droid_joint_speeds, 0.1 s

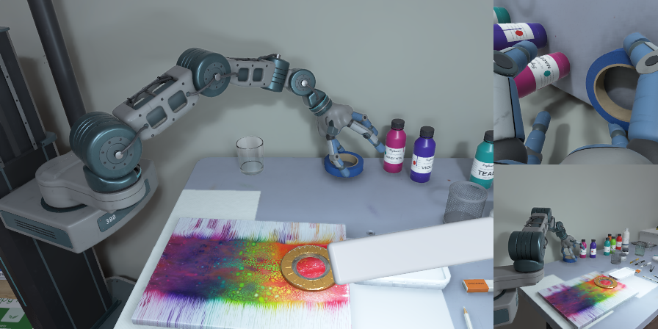R joints 4 -70 64 52 32 30 -114, 629 498 70, 60 21 -77, -75 48 -45, 140, tips 0 -74 161, 85 0 159, 0 85 159, -68 0 162. Torso joints 509. Camera 824 -513 634, -42 75 -51, 89 44 -8

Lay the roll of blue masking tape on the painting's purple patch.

[-0.07, 0.08, -0.54, 0.31, 0.07, 0.19, -0.15, 0.22, 0.000, 0.000, 0.000, 0.000, 0.000, 0.000, 0.000, 0.000, 0.000, 0.000, 0.000, 0.000, -0.115]
